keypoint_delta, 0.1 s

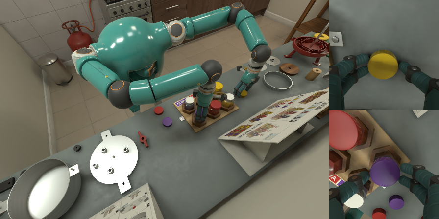R 131 568 384, 0 100 1, -20 1 -98, 48, tips 0 -33 145, 12 34 146, -12 32 146. L 397 644 557, 2 100 -3, 87 0 50, 49, tips 0 34 145, 12 -33 146, -12 -33 146. Base. Camera 1464, -5 82 58, 100 6 0

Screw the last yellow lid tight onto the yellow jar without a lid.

R491488500496499516503499485t500492500i500506500m500509500 L500501500493500496507500504t500495500i500505500m500505500
